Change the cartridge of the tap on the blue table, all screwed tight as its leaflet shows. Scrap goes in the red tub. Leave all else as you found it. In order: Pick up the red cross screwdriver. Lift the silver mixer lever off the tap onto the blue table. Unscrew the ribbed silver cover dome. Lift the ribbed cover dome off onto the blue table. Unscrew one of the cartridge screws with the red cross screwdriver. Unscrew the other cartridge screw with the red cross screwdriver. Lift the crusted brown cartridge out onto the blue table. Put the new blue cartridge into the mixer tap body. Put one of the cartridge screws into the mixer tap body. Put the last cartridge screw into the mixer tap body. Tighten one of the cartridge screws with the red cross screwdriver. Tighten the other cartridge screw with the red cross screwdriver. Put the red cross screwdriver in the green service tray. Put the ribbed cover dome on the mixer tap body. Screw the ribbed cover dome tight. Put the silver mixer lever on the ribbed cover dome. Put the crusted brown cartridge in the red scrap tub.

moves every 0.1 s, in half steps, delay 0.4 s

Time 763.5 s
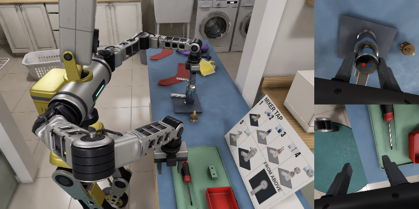C538 R508677379500600500600500507058e465594328 L546680533500600500504500400041e477625551

L500510500
L500520500
L500520500
L500512500
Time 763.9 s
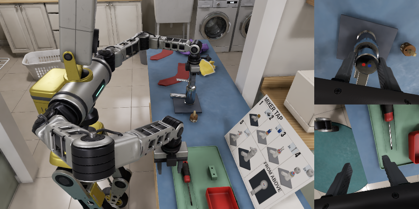C538 R508677379500600500600500507058e465594328 L547681533500600500504500400041e477625551

L500506500
hold
hold
L500506500500500500521
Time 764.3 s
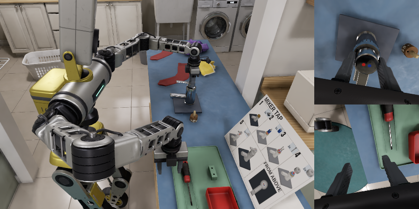C538 R508677379500600500600500507058e465594328 L547684534500600500504500400041e477626551

hold
hold
hold
hold
hold
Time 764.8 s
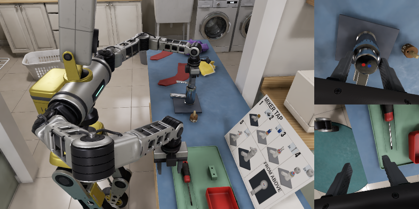C538 R508677378500600500600500507058e465594328 L547684533500600500504500400050e477626551

L499472499
L500444492500506500500e503482500
L503430468500532500500e512480495
L504438436500560500466e522484485
L505466411500582500500e532492478
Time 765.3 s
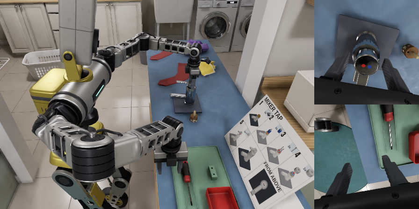C538 R508677379500600500600500507058e465594328 L546684533500600500504500400062e477626551

L505498400500594500500e539498474
L505540408501598501500e535510473
L504570422500596500500e529520476
L502586432500594500500e526526475
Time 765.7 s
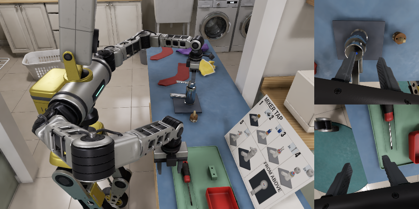C538 R508677379500600500600500506058e465594328 L547672527500600500482500402041e479623550

L502582438500588500500e529522473
L502566449500572500500e522522477
L503544465499552499500e515520484
L502522482499528499500e506510492
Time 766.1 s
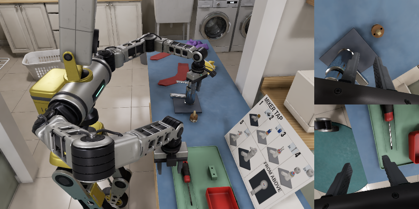C538 R508677379500600500600500507058e465594328 L548681506500600500418500443028e486625544

Le503502497
L500500500
hold
L500502500500500500500
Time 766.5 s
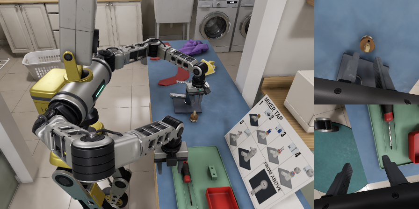C538 R508677378500600500600500507058e465594328 L548693497500600500401500485028e491629539

L500518500500504500500
L500538500500506500500
L499548501500508500500
L500546500500508500500
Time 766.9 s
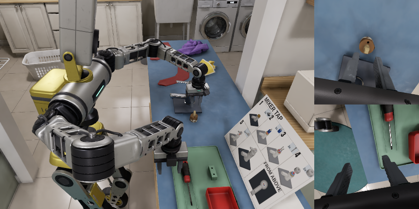C538 R508677379500600500600500507058e465594328 L548694496500600500401500489028e491629539

L500536500
L500526500
L500514500
hold
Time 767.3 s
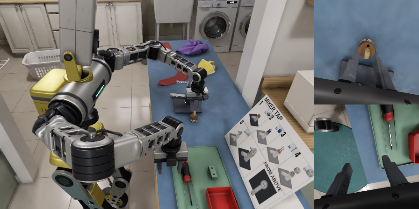C538 R508677379500600500600500507058e465594328 L548701496500600500400500494028e491632538

hold
L500500500
L500500500500500500472
hold
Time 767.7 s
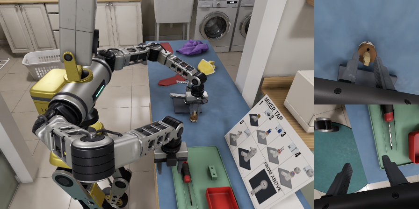C538 R508677379500600500600500507058e465594328 L548706496500600500400500495028e492634538

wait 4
L500476500
L500452500
L501430499
L500424500
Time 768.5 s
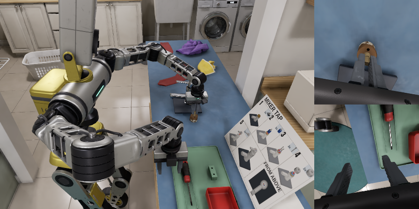C538 R508677379500600500600500507058e465594328 L548706496500600500400500495009e492634538

L500432500
L500450500e501474501
L500474500e500486500
L500490500e499498501
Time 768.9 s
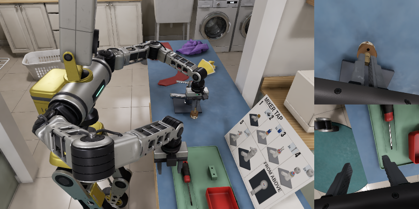C538 R508677379500600500600500507058e465594328 L548698496500600500400500495009e491631539

hold
hold
hold
L500500500
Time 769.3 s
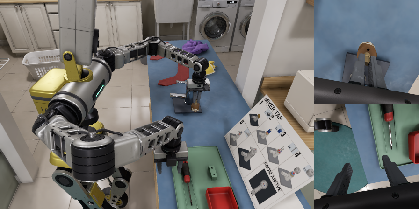C538 R508677378500600500600500507058e465594328 L548686496500600500400500495009e491627540

B500500497
B500500489
B500500478
R499500499 B500500466
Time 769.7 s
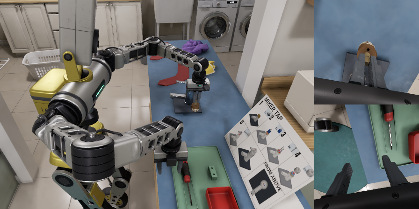C538 R508677379500600500600500507058e465594328 L548686496500600500400500495009e491627540

L500500497 B500500455
R499500499 B500500445
L500498497 B500500437
R499500499 B500500430
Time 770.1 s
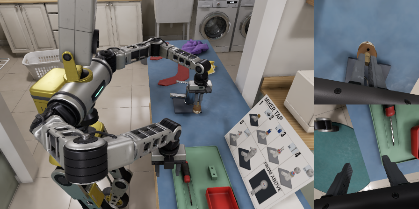C538 R506677375500600500600500502058e461594327 L551687490500600500400500499009e494627537

L501498499 B500500425
R499500499 L501500499 B500500422
B500500421
B500500421
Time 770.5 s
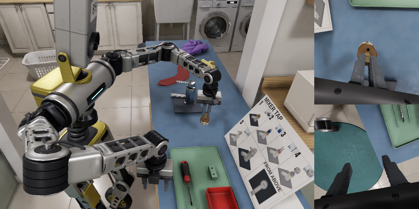C538 R496677362500600500599500488058e444594321 L557687470500600500401500514009e509627523

B500500424
B500500428
B500500434
B500500442
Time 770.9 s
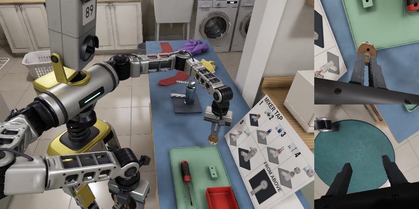C538 R474677344500600500593500463058e417594317 L562687432500600500408500538009e527627500

B500500452
R503500500 L500500503 B500500462
B500500473
B500500485
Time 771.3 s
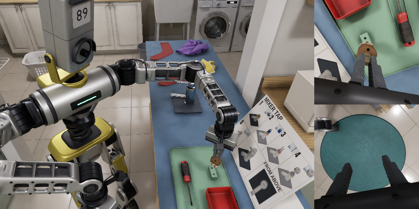C538 R454677334500600500583500444058e391594319 L558687402500600500418500557009e538627474

R501500501 L501498501
hold
L501500501
hold
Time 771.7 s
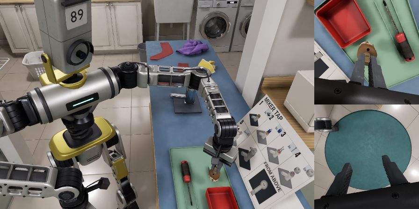C538 R444677330500600500577500436058e378594323 L554687388500600500424500565009e542627460

hold
hold
L505504482500496500500
L511508462500494500500
L516510450500492500500
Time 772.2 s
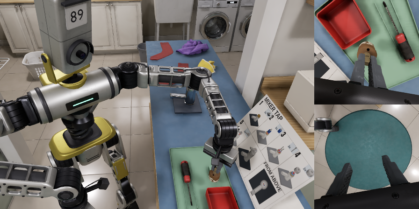C538 R444677330500600500577500436058e377594323 L554687388500600500424500565009e542627459

L517512445500490500500
L516512452500490500500
L511510465500492500500
L506504480
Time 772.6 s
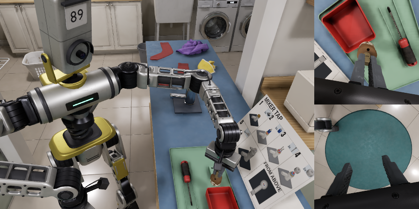C538 R444677330500600500577500436058e377594323 L555688383500600500422500563009e542628455

hold
hold
hold
L505520485
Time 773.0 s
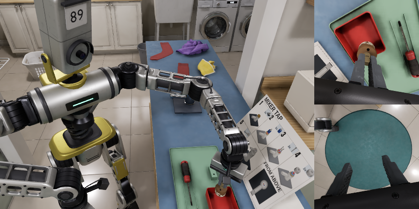C538 R444677330500600500577500436058e377594323 L558690374499600500418499558009e540630444

L508542473
L505554479
L503554492
L500544500
L501530501
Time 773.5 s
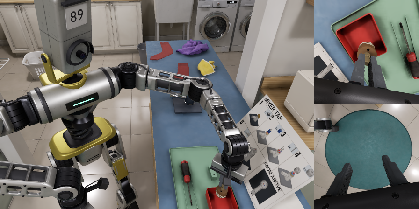C538 R444677330500600500577500436058e377594323 L559691372500600500418500558009e540631441

L500514500
hold
hold
hold
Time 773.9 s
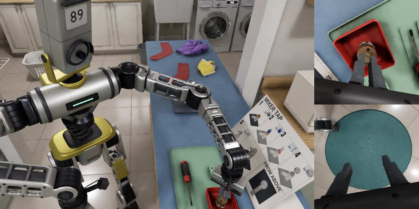C538 R444677330500600500577500436058e377594323 L559702369500600500418499558009e538636437

L500500500500500500519
hold
hold
hold
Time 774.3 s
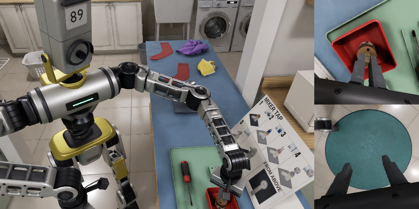C538 R444677330500600500577500436058e377594323 L559704369500600500418500558009e538636437

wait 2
L500478500
L499452501e507472507
L493426504
L483414508
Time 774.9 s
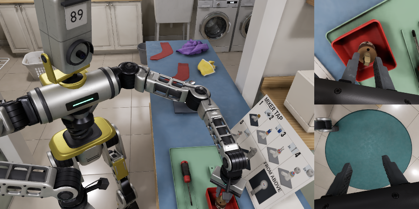C538 R444677330500600500577500436058e377594323 L559704369500600500418500558028e538636437

L468410513
L456414517
L445420521
L444422522
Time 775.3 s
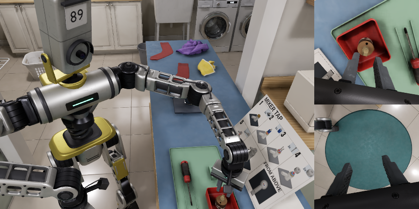C538 R444677330500600500577500436058e377594323 L558693370500600500418500558028e539632439

Re500500500 L443422523e505466523
L443422523e502464520
L444426522
L448434521
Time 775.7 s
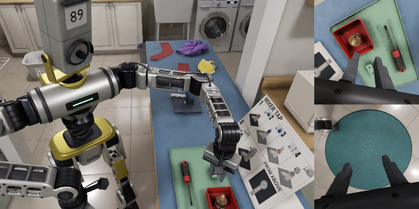C538 R444677330500600500577500436058e377594323 L549675374500600500418500558028e541625445

L457448515
L471462510
L484480504
hold
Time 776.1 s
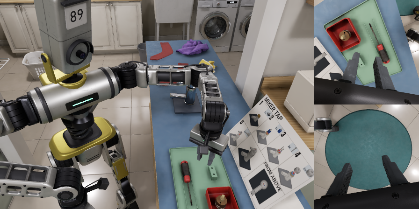C538 R444677330500600500577500436058e377594323 L537659379501600500418501558028e541618449

hold
L500500500
hold
hold
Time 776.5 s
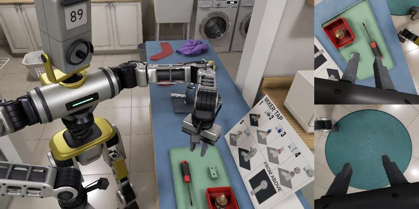C538 R444677330500600500577500436058e377594323 L531652380500600500418500558028e541615450

hold
hold
hold
hold
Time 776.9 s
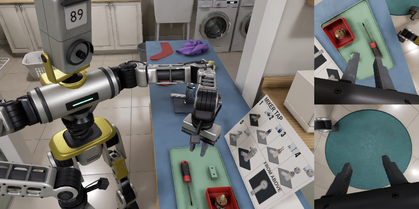C538 R444677330500600500577500436058e377594323 L531652380500600500418500558028e541615449

hold
hold
hold
hold
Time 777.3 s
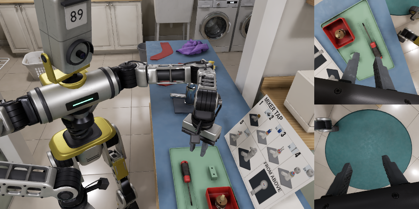C538 R444677330500600500577500436058e377594323 L531652380500600500418500558028e541615449

done
